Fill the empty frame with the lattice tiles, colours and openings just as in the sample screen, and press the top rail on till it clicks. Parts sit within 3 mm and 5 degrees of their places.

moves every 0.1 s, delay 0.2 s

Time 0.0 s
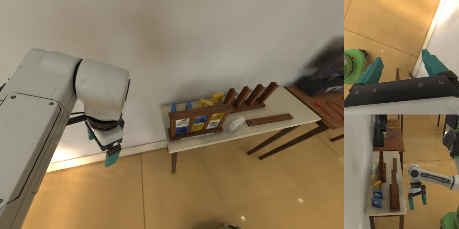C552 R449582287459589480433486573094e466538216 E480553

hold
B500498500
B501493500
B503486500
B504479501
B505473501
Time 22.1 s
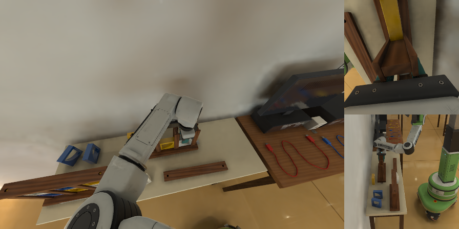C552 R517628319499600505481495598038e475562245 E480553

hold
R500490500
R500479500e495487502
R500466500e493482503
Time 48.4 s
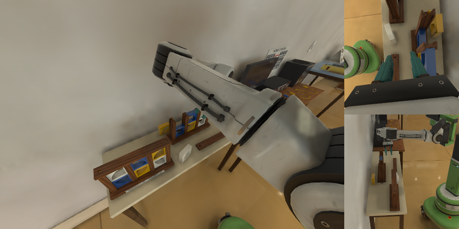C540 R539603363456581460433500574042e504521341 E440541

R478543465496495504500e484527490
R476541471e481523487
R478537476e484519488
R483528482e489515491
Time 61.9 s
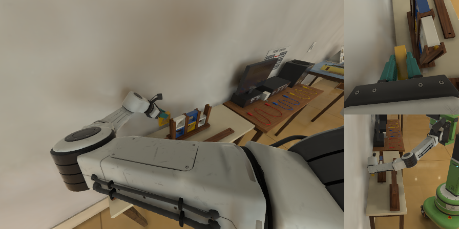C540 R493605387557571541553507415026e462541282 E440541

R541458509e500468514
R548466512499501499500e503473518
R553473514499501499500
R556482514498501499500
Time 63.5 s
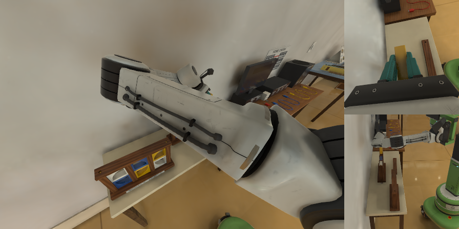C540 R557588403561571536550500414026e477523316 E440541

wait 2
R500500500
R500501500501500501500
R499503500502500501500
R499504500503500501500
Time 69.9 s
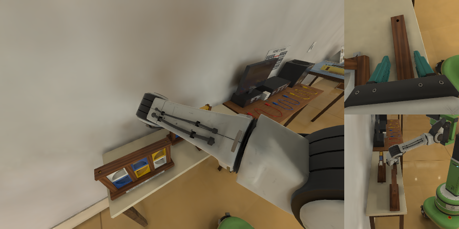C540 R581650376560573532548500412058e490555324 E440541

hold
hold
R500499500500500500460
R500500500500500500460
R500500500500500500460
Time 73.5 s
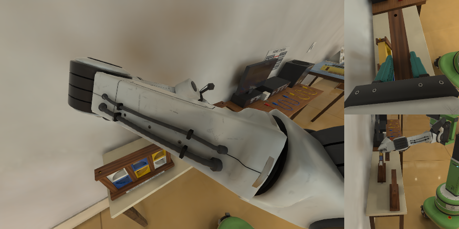C540 R548597385559573533549500413041e468523303 E440541

R478515515
R489514508
R496509503
hold
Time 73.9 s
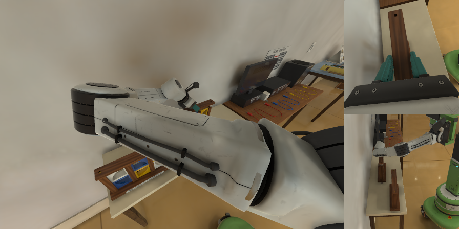C540 R538602392559573534550500413041e468532301 E440541

R500500500
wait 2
R502499500
R503499501
R504499502500499500500
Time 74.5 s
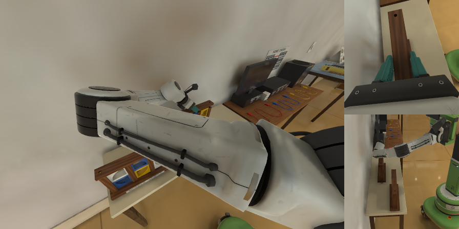C540 R538603392559573534550500413041e468533302 E440541

R504499503
R504500502
R502502501
R500504500
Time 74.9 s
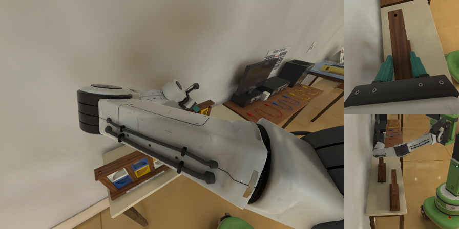C540 R539603393559573535551500414041e469533303 E440541

R500505500
R500505500
R500506499
R500508499
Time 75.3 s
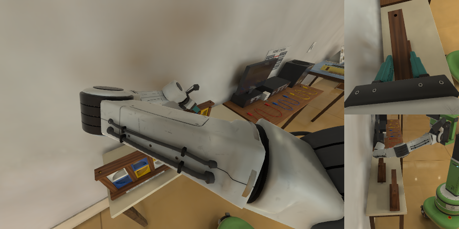C540 R539604393559573535551500414041e469534303 E440541

R500500500500500500500
R499500499
hold
R500500499
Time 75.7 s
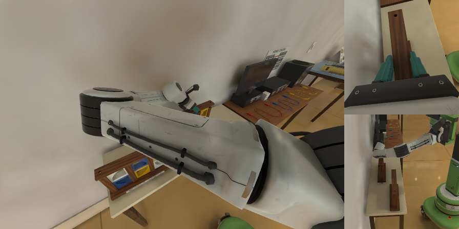C540 R539604393559573535551500414041e469534303 E440541

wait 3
R500502499
R500504499
R500506499
R500508499499500501500
R500510499
R500500500500500500500
hold
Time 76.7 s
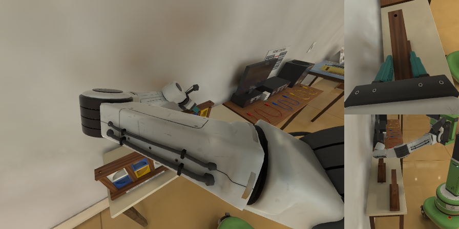C540 R539604393559572535551500414041e468535303 E440541

hold
hold
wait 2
R500497499499500501500
R500494499
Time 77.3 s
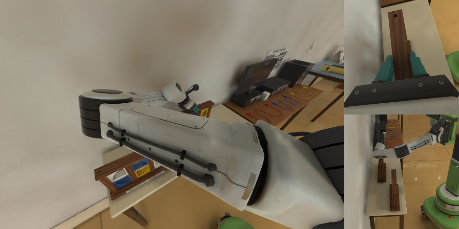C540 R539604393559572535551500414041e468535302 E440541

R500492500
R500492500
hold
hold
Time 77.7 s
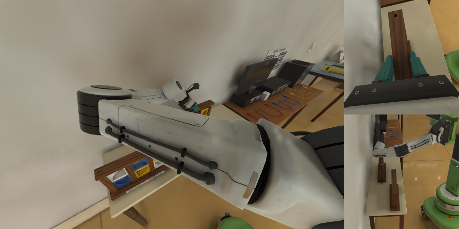C540 R539601393559573535551500414041e468532302 E440541

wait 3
R501499501
hold
hold
R500499500
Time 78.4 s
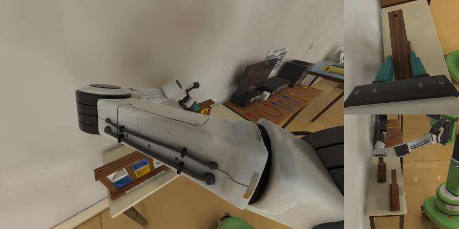C540 R539601393559573535551500414041e468532303 E440541

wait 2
R500501499
R500503499500501500500
R499504499
R500505500
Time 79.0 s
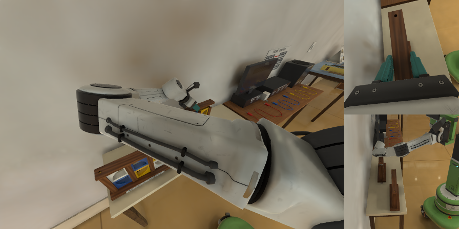C540 R539601393559573535550500414041e468533303 E440541

R500505499
R500505499
R500505500
R500506500499500500500
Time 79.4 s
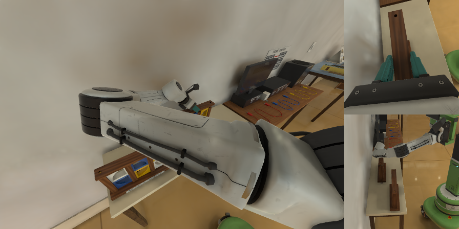C540 R539604393559573534550500413041e468534302 E440541

R500507500
R500500500500500500500
hold
hold
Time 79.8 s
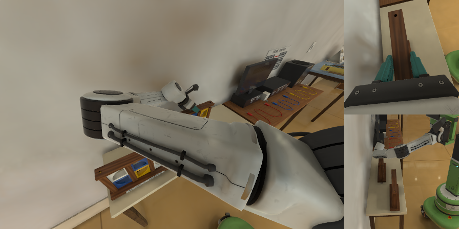C540 R539604393560572534550500413041e468536302 E440541

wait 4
R501501500499500501500
R501503500
R501505499
R500507499
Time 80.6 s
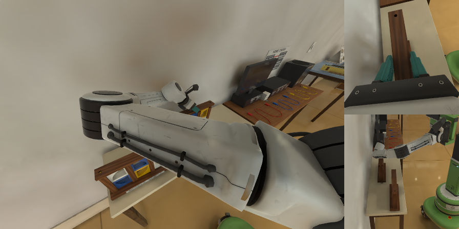C540 R539604393560573534550500413041e469536302 E440541

R500508499
R500500500500500500500
hold
hold
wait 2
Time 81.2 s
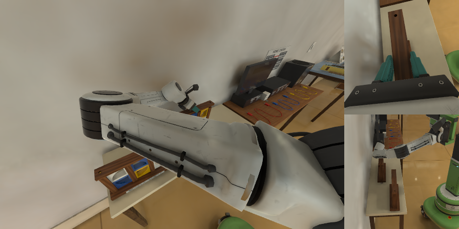C540 R539604393560573534550500413041e468536302 E440541

hold
R501497500499500501500
R501493499
R500491500
R499492500
R500495500
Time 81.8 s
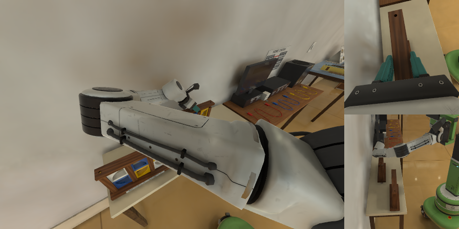C540 R539602393559574534550500413041e468533303 E440541

hold
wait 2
R499500500
R499502500501499499500
R499503500
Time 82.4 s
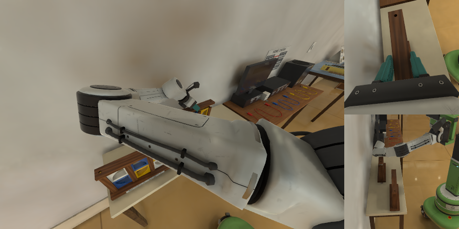C540 R539601393559573534550500413041e468533302 E440541

R499504500
R500505500
R500505499
R500505499
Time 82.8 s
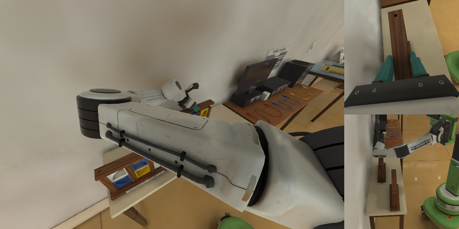C540 R539603393559573535551500414041e468535302 E440541

R500505500
R501505500
R501507500
R500500500
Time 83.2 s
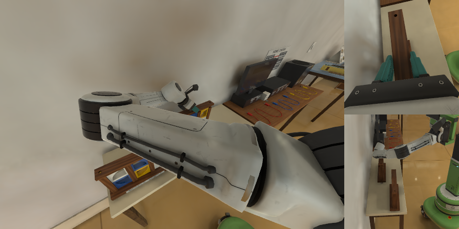C540 R539604393559572535551500414041e468536302 E440541

hold
hold
hold
hold
hold
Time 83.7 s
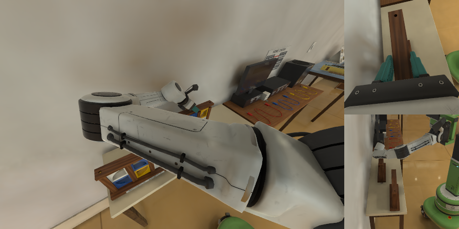C540 R539604393559572535551500414041e468536302 E440541

hold
R501501500
R501503500
R501506500
R501508500
R501510500499500501500
R500500500500500501500
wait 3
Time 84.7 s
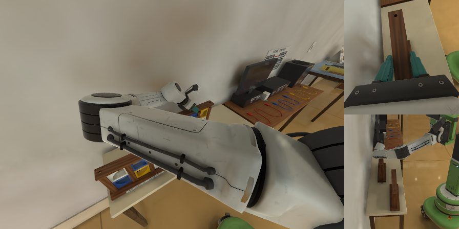C540 R539604393559572535551500414041e468536301 E440541

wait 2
R501494500
R501490500
R501490500
hold
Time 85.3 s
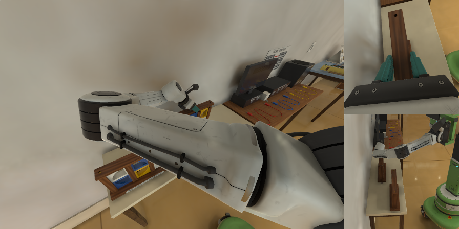C540 R539602393559573535551500414041e468535302 E440541

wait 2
R499500499
R497502499
R496503498
R496503498
